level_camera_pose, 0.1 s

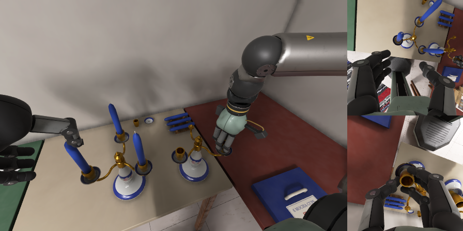R 177 412 328, 0 100 -1, -73 0 -68, 23, tips 0 -17 143, 23 13 146, 0 24 146, -23 -6 141. L -214 218 155, 1 94 34, 89 -17 42, 64, tips 0 42 145, 23 -40 147, 0 -40 147, -23 -40 147. Base. Camera 620, 0 66 75, 100 0 0
R544603332500600499427500432023t500500500i500500500m500500500r500500500 L446555289501594534589483542064t500500500i500500500m500500500r500500500 B500500500

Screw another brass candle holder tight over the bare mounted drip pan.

R544603332500600499413499451008t500522489i500486495m500484495 Lr500501500
